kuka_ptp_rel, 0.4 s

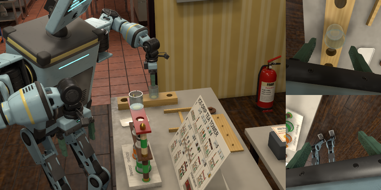R joints 116 58 -85 118 -82 97 -114, 419 -270 317, 0 0 -100, -10 -100 0, 110. L joints 106 128 -110 131 -104 72 -135, 148 534 146, -1 0 -100, 64 -77 -1, 78. Torso joints 460. Base. Camera 1239 -924 1055, -55 68 -48, 80 60 -6

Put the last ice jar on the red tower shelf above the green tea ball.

L: PTP_REL {A1 0.42, A2 -2.83, A3 -5.16, A4 -1.96, A5 -3.15, A6 -3.89, A7 1.97}
